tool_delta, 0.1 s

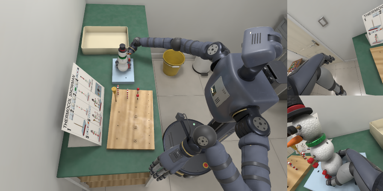R -68 1039 920, 5 52 -85, -100 0 -6, 73, tips 15 5 126, 24 97 126, 5 88 125, -9 41 57, -21 41 52. L 138 741 170, 0 100 0, 88 0 48, 96, tips 15 12 123, 21 -106 124, 4 -106 125, -13 -107 122, -28 -104 102. Base. Camera 1090, 6 84 54, 100 -7 0

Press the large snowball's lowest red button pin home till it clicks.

R501498500500500500485t500524499i498484502m501487499r499501499l500500500 L499501500500500500500 B500500500
